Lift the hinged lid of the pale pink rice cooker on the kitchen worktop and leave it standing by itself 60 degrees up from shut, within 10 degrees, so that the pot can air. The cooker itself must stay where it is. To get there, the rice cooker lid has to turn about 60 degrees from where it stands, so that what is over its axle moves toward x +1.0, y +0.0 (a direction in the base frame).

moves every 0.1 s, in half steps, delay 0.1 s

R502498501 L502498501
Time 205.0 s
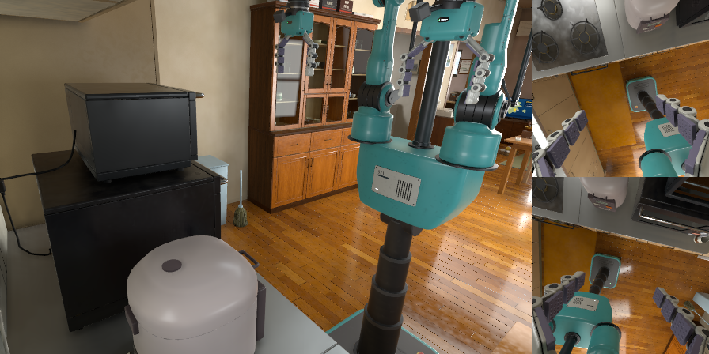C519 R520506495500600500440500580116e604436562 L581512407500600500440500580116e653436486

R501506496499496502500 L497506503501502502500
R499520488497490505500 L486518504500504506500
R495540474494482508500 L472538503501508510500
R491558461491474513500 L459556503500512515500
R488576447490466517500 L449572501499514519500
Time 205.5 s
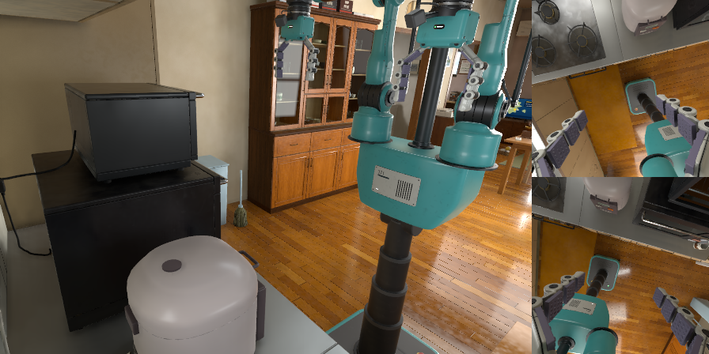C519 R519512492496600497434500575116e603436562 L577518408496600500443497582116e652436484

R487588437491462519486 L442582501499516521483
R488594433491458521500 L440586502499518521500
R489598430490458523473 L438590502499518521475
R491598430490458525500 L438590502498518523500
R491598430492458525486 L438590502496516524476
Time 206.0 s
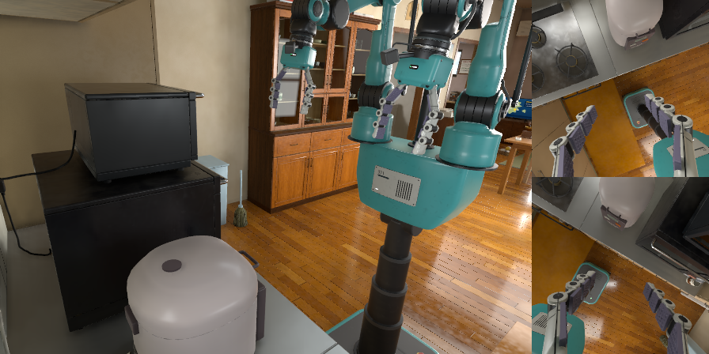C519 R516532477483598488416492553089e598436556 L564536407482598502455490589082e645438478

R491598430494458524500 L439590504496516524500
R491598428495460526483 L438590502496516522476
R491600428495460528500 L438590502496518522500
R491598428497460528484 L438590500496518522477
R491598430500460529500 L438590502496516522500
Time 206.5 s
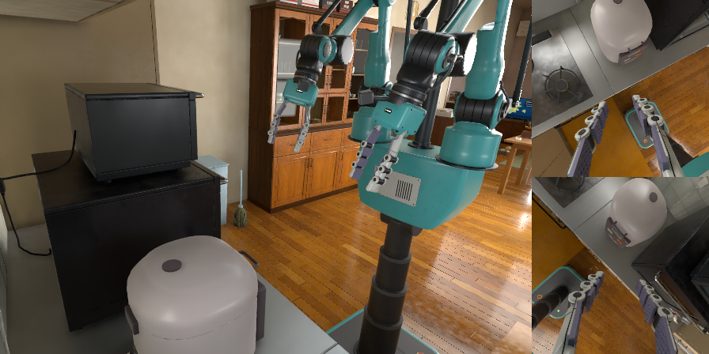C519 R514551464471593479407478530058e591439547 L552554407468595502467487593044e637441471

R490596432500462529484 L438590502496516522477
R490596432500462529500 L439590504494516522500
R489594435502462531487 L438588502492516523481
R487594435502462531500 L437588505492516523500
R484592440505464532500 L437588505492516523500
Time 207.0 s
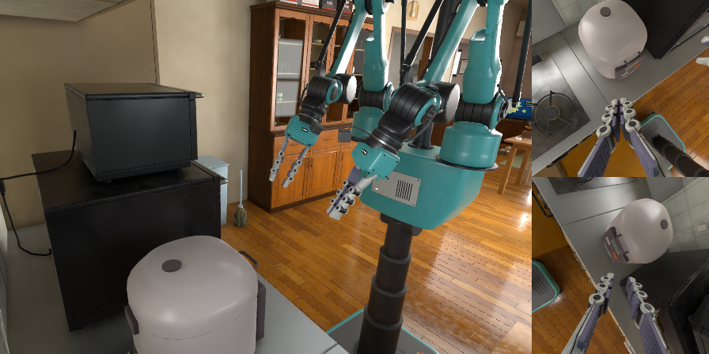C519 R512572449459586470409458504024e581447529 L539574407453588503480486597000e625450459

R482590443505466532500 L435588505492516525500
R481588445507466533500 L435588505490516525500
R480586448507466535500 L435588505490516525500
R478582450507466535500 L434586508488516526500
R476576457507470533500 L436582509488516524500
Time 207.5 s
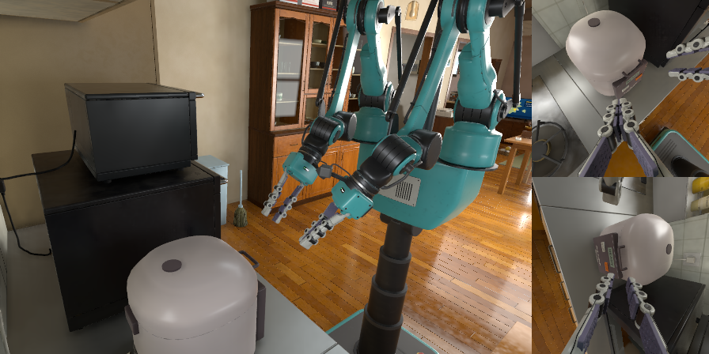C519 R508591437448576462424438481024e571463510 L525593408439579503493490599000e611466448

R475570463508472531500 L439576510488514524500
R476558471508478529500 L447564510489512522500
R480548479507480525500 L455552510491510519500
R484534486505486519500 L467538509493508514500
R490522492504490514500 L475526509494506510500
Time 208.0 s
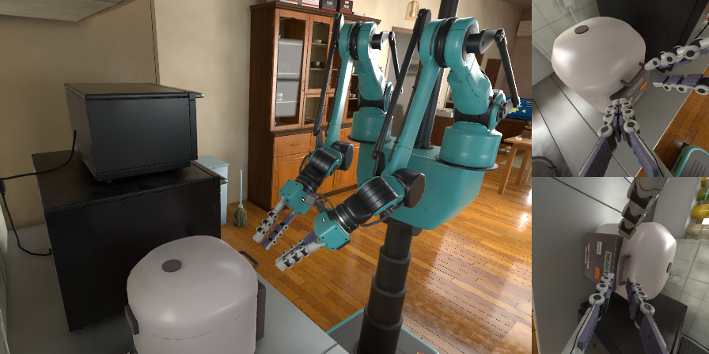C519 R502604429440566455443425465024e566481498 L513607409427568504503498600000e600484441

R493512496502494508500 L485514506496504507500
hold
L499500502
hold
hold
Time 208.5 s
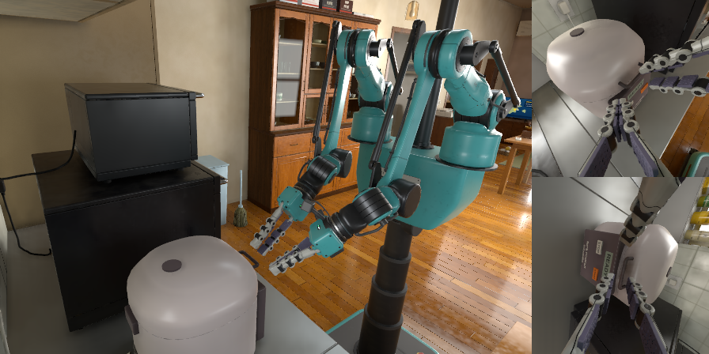C519 R501607428439564454448423462024e564486496 L511611410424565504506500600000e597490440

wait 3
R501494504 L501494504
L501492504
R502494506
hold
hold
R501496502
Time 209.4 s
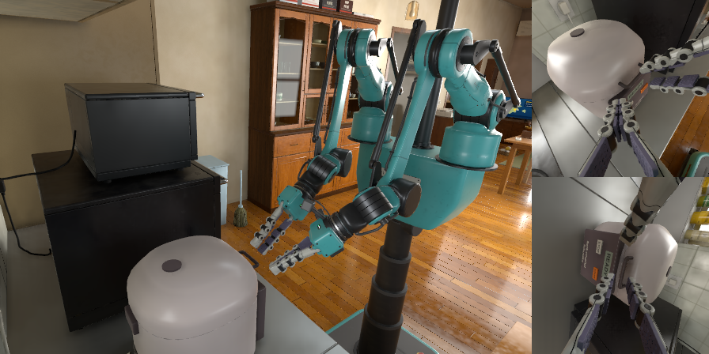C519 R501607429439564454448423462024e564486496 L511610410424565504506500600000e597490440

hold
R500498500 L499498502
R496504495499500504500 L488502501
R492512488498500507500 L477506498
R485518481494500508500 L469514494499502498500
R480520479494502508500 L469518494
R479518483 L476522496
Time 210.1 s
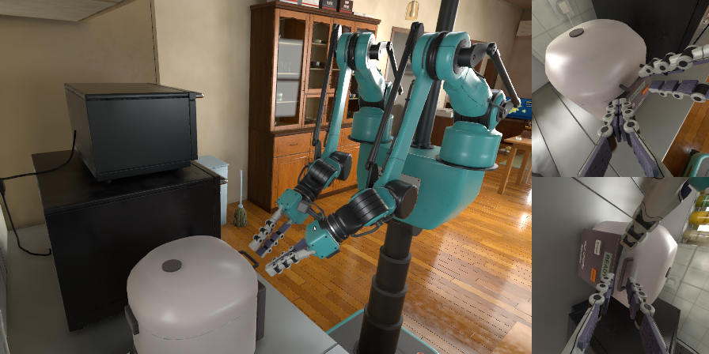C519 R500609426437561453451421463024e563491494 L507612409425566505506500600000e596493440

R482514486497500505500 L485522500
R490508492 L494520502
R493504496499500502476 L499516502
L501512502
L501508502
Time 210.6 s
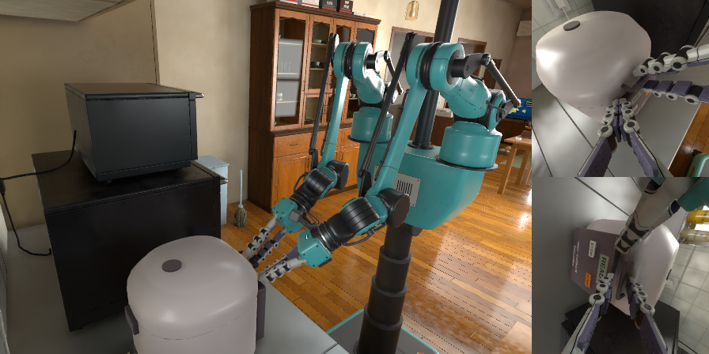C519 R496612423435559452453419465024e562494493 L504616408425566505507500600000e594497439

hold
hold
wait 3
R501494502 L499510502
R501488502 L499512502
R500480500501500498500
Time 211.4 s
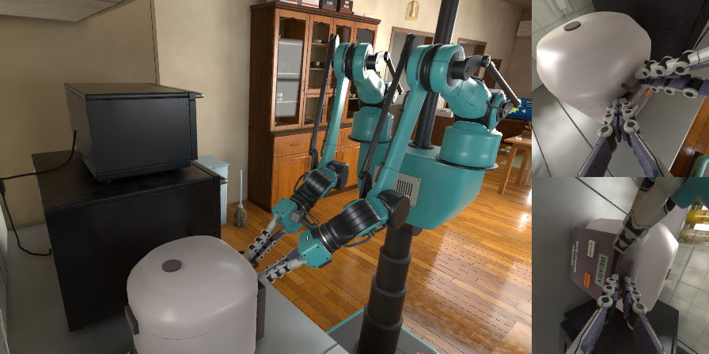C519 R496612423435559452453419465007e562495493 L504616408424565505506500600000e594498439

R498468501
R496454499499500498500
R493436496 L501512502
R490432492499500498500
R485416490501500498500 L501510502
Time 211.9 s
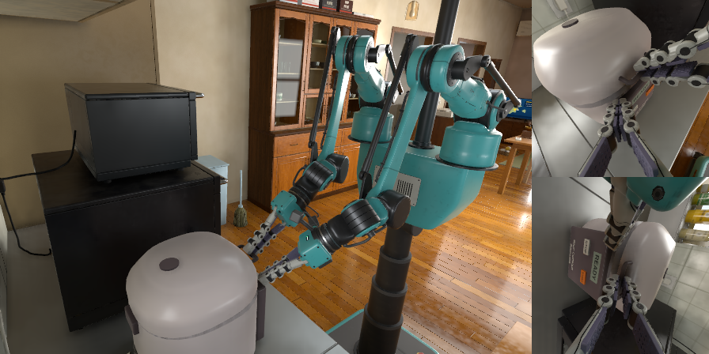C519 R496606423436560453452420464008e563489495 L505616408424565504506501600000e594498439

R476400482501500496500 L505498503
R467388476503500495500 L513482501
R456382468 L529464498
R448380462501502498500 L546446496
R440384456501502498500 L564438493
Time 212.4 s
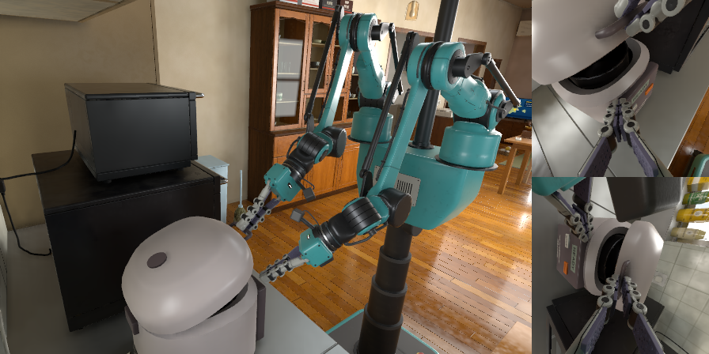C519 R490584419438564455449423461008e567471505 L507614408425566505507500600000e596493439

R433390452503500495500 L578436489500500500523
R428398447503500495500 L586436487
R423404444 L588438487500500500540
R420414443501500498500 L582444488500500500540
R420426443501500498500 L570454489500500500521
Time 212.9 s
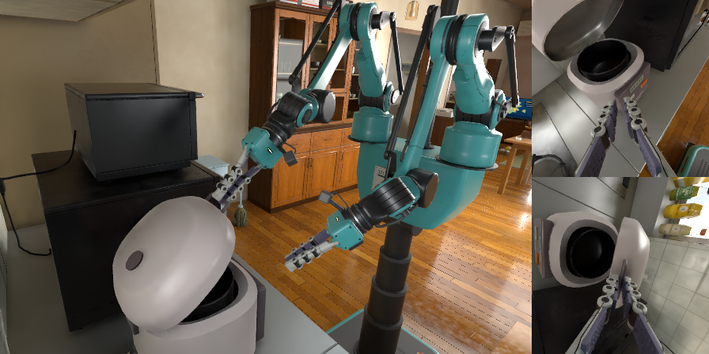C519 R476563408441568457445427459008e566468509 L523601406425566505506500600039e607479438

R426438448501500498500 L546470494
R433450452501500498500
R444462461
R454472469 L501496502
R467480478498500501500
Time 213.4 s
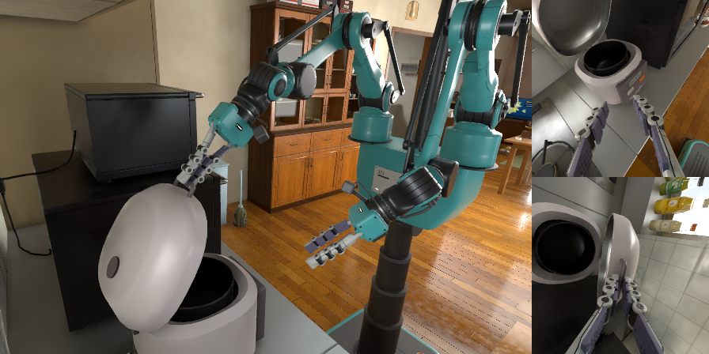C519 R463552399443571459443429458008e561475506 L530597404425566505506500600047e610475437

R478486487
R488492493500500500500
hold
hold
hold
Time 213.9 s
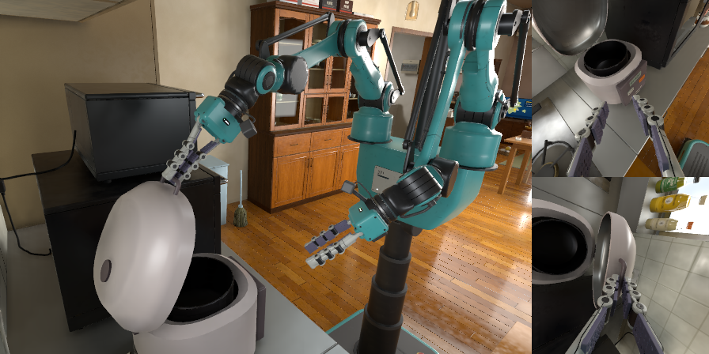C519 R459550395443571458443430458007e559480504 L530596404425566505506500600047e611475438

R501498502500500500514
hold
hold
hold
hold
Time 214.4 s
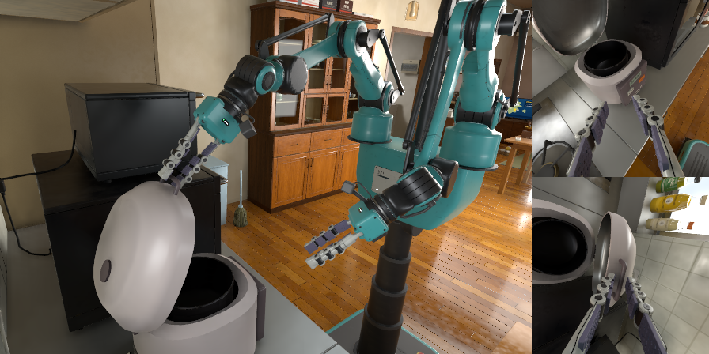C519 R458550395443571459443430458022e559480504 L530597404425566505506500600047e611475438

hold
hold
R509486510
R517474518
R533456528
R545442536498500501525
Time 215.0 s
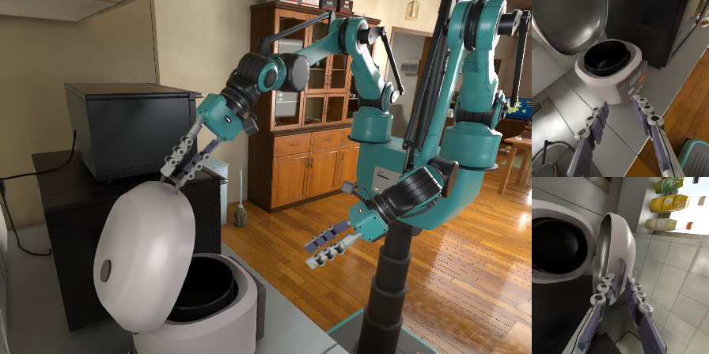C519 R461547397443571459443430458021e561476506 L530597404425566505506500600047e611475438

R555432541
R557428543500500500500
R552432540
R545442536
R532456527
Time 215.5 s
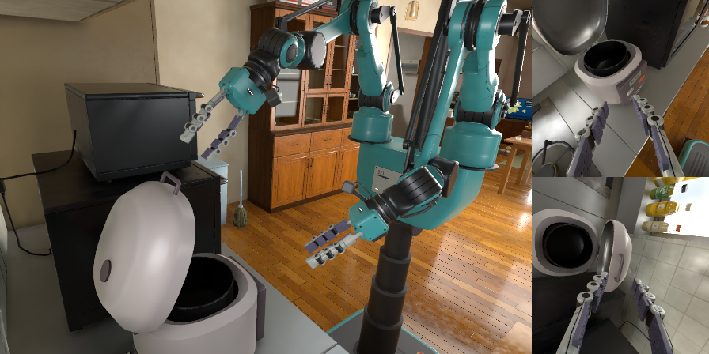C519 R471534404443571458443429458046e569461514 L531596404425566505506500600047e611475437

R522470521
R512482513
hold
hold
hold
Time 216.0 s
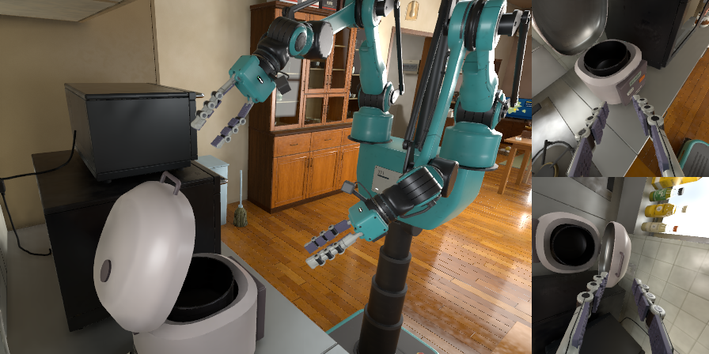C519 R474531407443571458443430458046e571458517 L530597404425566505506500600047e610475437

hold
hold
hold
hold
hold
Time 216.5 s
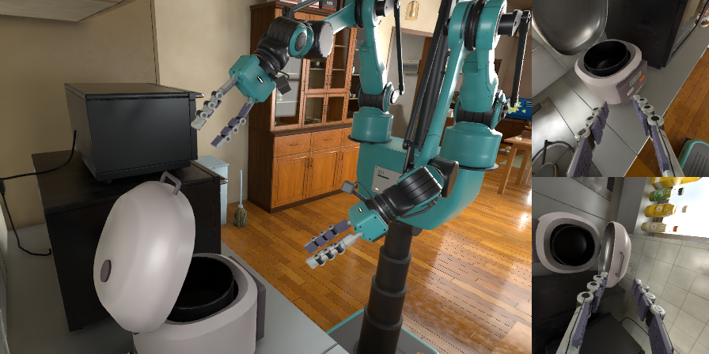C519 R474531407443571458443430458046e571458517 L530597404425566505506500600047e611475438

hold
hold
hold
hold
hold
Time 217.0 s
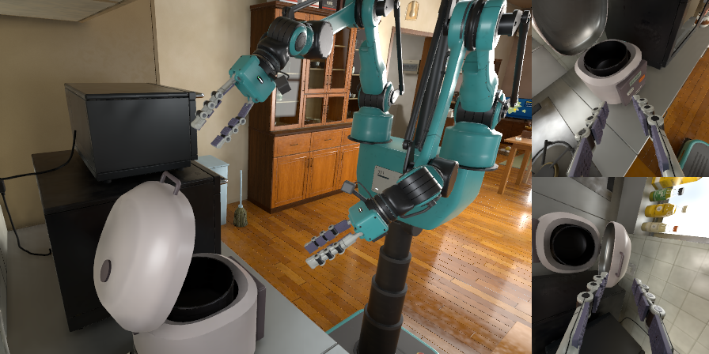C519 R474531407443571458443430458046e571458517 L530597404425566505506500600047e611475438

done
